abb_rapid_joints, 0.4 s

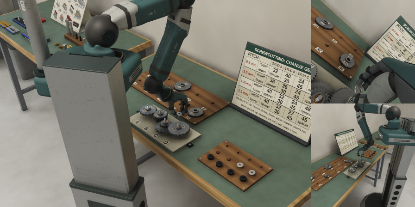R joints 36 78 135 -71 0, 308 -161 103, 2 -2 -100, 81 -58 2, 17, tips 15 31 124, 24 63 125, 7 63 125. Torso joints 980. Base. Camera -1077 -696 1173, 75 35 -56, 36 -93 -9
MoveAbsJ [35.8,78.3,134.9,-71.4,-0.3], vmax, fine, tool0;
g_MoveTo 16.5;
Set_thumb [15.3,31.0,123.9];
Set_index [24.3,62.7,125.0];
Set_middle [7.2,62.5,125.0];
Set_torso [980.4];
Set_base [0.0,0.0,0.0];

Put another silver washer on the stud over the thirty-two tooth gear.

MoveAbsJ [19.0,78.2,134.7,-71.3,0.1], vmax, fine, tool0;
g_MoveTo 1.6;
Set_thumb [19.3,60.0,111.9];
Set_index [21.3,47.6,120.0];
Set_middle [5.9,47.5,118.0];
